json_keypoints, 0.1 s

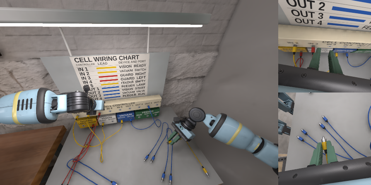R 374 -180 119, -22 54 -82, 92 39 1, 12. L 506 233 254, 67 0 -75, 1 -100 1, 21. Base. Head 0 34. Camera 97 0 642, 83 0 -56, 0 -100 0
{"right": {"points": [400.2, -244.3, 216.6, 359.0, -186.4, 118.6, 388.7, -173.8, 118.9]}, "left": {"points": [425.8, 233.2, 343.9, 505.8, 212.4, 254.6, 505.5, 253.7, 254.2]}, "base": [0.0, 0.0, 0.000], "head": [0.000, 0.600]}

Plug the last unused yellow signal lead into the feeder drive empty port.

{"right": {"points": [400.0, -229.3, 223.8, 382.1, -162.0, 125.6, 401.9, -159.2, 125.9]}, "left": {"points": [425.8, 233.4, 343.9, 505.9, 212.6, 254.6, 505.6, 253.9, 254.2]}, "base": [0.1, 0.0, 0.000]}
